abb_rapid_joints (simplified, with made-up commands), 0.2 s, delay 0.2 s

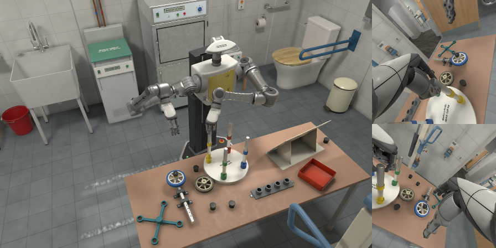R joints -23 73 69 125 -94 99 -158, 330 -497 1093, 5 -1 -100, 98 -17 5, 104, tips 9 -10 133, 25 112 135, 7 113 135, -11 113 131. L joints 92 5 -66 110 52 -85 72, 424 -299 1031, 3 -4 -100, -65 76 -5, 9, tips 15 -32 134, 17 -65 135, 7 -48 68, -11 -46 60. Torso joints 650. Base. Camera 1473 -1021 2207, -66 35 -66, 50 87 -3
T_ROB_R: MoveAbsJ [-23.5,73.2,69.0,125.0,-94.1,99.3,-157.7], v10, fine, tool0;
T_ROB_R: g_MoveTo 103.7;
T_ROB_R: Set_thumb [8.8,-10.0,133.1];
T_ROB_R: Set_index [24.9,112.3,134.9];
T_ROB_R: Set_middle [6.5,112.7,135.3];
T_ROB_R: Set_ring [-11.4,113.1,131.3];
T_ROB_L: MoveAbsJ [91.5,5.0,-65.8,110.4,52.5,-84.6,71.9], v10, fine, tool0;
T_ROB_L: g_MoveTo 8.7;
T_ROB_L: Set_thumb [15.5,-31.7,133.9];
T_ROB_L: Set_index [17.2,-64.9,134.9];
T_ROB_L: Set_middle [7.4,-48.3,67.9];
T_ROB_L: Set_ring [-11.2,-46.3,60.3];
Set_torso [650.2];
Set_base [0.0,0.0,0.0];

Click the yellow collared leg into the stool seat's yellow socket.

T_ROB_R: Set_thumb [8.8,-9.9,133.1];
T_ROB_R: Set_index [24.9,112.2,134.9];
T_ROB_R: Set_ring [-11.4,113.1,131.4];
T_ROB_L: MoveAbsJ [89.5,4.4,-68.2,110.4,49.8,-83.6,72.5], v100, fine, tool0;
T_ROB_L: g_MoveTo 0.0;
T_ROB_L: Set_thumb [20.5,-70.9,116.8];
T_ROB_L: Set_index [24.0,-28.9,115.9];
T_ROB_L: Set_middle [7.3,-48.1,67.6];
T_ROB_L: Set_ring [-11.2,-46.1,60.0];
